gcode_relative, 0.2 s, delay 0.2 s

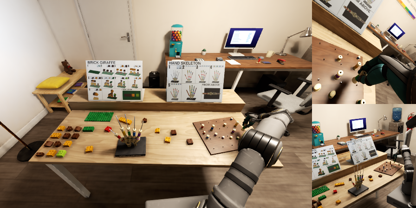R 482 -433 853, 6 12 -99, 94 -35 1, 5, tips 13 31 105, 21 48 106, 5 49 106. Base. Camera 26 151 1416, 78 -6 -62, -7 -100 0

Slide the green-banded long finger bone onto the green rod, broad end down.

G91 G1 X-2.8 Y47.0 Z16.7 A-0.2 B-0.3 C2.2 S0.0
